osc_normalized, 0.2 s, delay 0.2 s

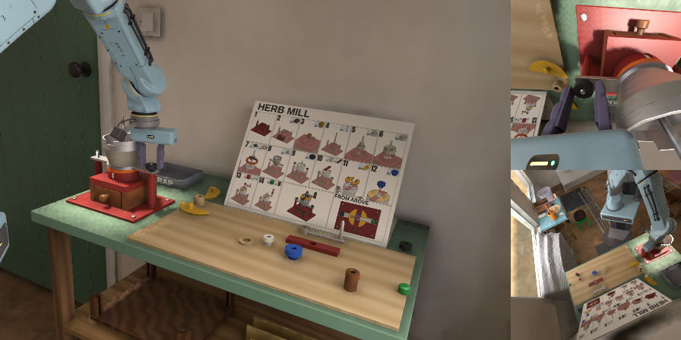R 448 375 123, 0 -1 -100, -89 46 0, 33. Base. Camera 409 -626 429, 29 91 -30, 96 -28 7

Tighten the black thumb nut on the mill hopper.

[0.011, -0.016, 0.000, 0.000, 0.000, -0.022, 1.00, 0.000, 0.000, 0.000]
